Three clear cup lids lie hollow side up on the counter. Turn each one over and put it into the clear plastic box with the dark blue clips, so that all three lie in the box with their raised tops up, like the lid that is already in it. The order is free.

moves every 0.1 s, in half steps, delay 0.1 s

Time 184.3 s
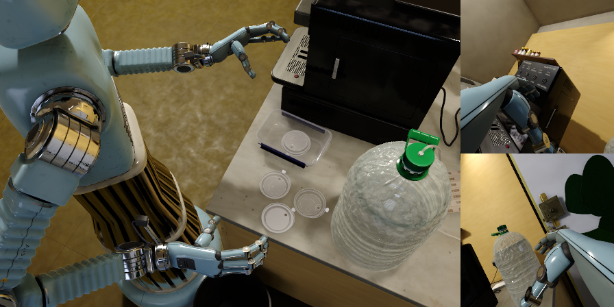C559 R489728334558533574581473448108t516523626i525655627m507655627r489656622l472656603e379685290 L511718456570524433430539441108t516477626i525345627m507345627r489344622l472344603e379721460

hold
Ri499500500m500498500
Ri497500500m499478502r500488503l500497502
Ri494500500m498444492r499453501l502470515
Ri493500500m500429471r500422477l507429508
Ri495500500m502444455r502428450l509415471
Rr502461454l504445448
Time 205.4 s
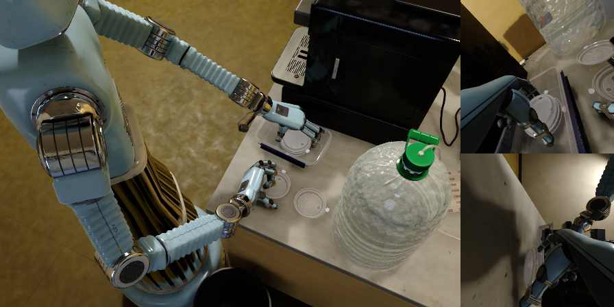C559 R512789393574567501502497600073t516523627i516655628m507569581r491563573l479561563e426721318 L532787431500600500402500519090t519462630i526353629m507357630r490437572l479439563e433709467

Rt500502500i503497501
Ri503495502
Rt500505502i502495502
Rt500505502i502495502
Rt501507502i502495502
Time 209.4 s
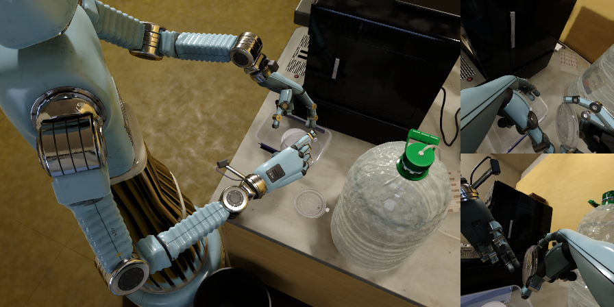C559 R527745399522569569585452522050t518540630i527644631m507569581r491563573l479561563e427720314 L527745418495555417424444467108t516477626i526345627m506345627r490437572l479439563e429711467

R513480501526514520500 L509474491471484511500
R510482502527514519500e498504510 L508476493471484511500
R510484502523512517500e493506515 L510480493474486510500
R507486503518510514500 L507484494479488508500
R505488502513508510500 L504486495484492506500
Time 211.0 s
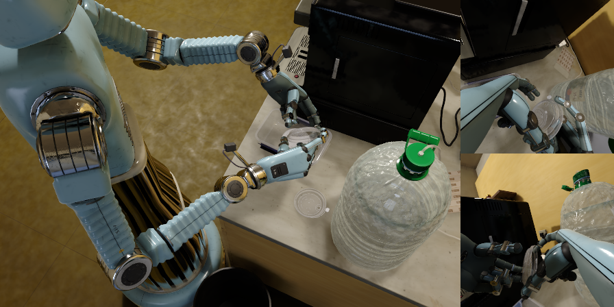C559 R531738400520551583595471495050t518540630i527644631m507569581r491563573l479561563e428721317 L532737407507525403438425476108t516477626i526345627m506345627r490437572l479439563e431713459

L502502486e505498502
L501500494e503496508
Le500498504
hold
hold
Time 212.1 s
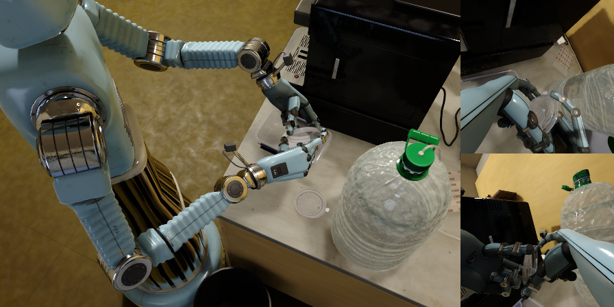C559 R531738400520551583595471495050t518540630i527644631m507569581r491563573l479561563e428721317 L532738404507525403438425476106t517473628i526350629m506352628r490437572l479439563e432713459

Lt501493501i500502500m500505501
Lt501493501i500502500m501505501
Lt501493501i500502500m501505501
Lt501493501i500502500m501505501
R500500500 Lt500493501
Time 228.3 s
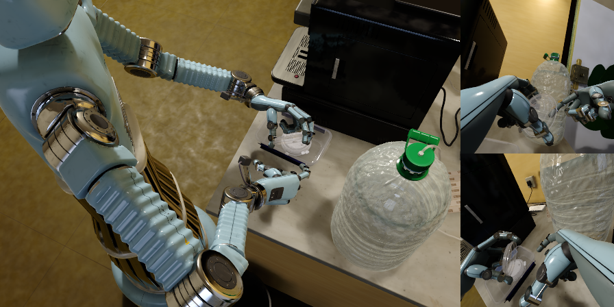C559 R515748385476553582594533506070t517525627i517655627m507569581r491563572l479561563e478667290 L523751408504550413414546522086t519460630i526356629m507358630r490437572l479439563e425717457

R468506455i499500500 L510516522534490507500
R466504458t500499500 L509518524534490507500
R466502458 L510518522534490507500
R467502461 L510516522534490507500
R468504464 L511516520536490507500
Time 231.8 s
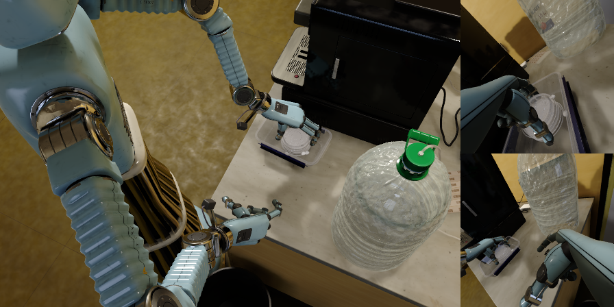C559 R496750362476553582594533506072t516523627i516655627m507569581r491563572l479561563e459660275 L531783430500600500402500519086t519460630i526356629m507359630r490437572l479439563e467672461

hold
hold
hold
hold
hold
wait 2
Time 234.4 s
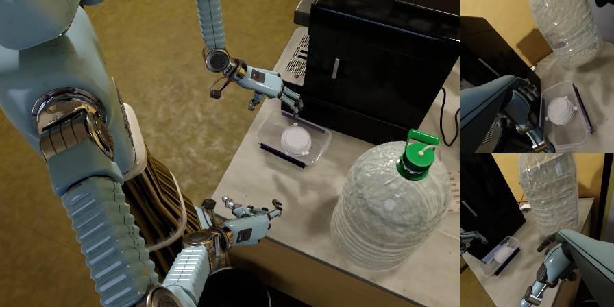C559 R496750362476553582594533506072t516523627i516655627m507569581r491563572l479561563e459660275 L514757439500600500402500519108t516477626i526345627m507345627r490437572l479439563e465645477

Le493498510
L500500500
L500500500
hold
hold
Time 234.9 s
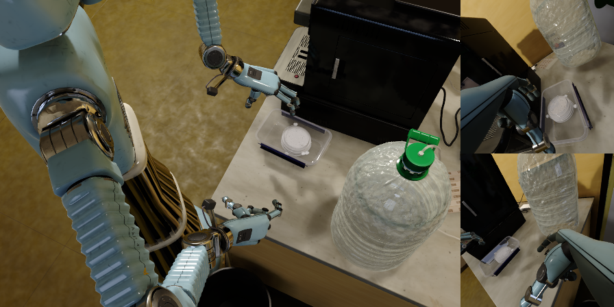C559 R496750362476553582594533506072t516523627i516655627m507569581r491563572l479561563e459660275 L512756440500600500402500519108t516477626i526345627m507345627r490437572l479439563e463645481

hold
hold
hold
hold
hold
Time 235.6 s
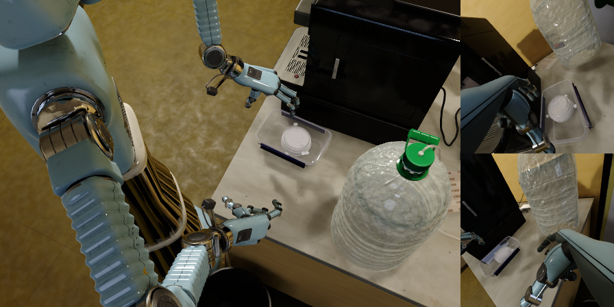C559 R496750362476553582594533506072t516523627i516655627m507569581r491563572l479561563e459660275 L512756440500600500402500519108t516477626i526345627m507345627r490437572l479439563e463645481

done
